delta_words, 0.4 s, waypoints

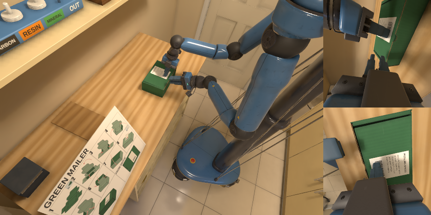R 99 799 819, -16 98 -12, -90 -10 41, 0. L 128 759 732, -85 37 37, 34 93 -15, 16. Base. Camera 889, 7 82 57, 100 -9 0

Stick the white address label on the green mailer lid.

R up 28 tipaway 0 open 1 L left 1 B500500500
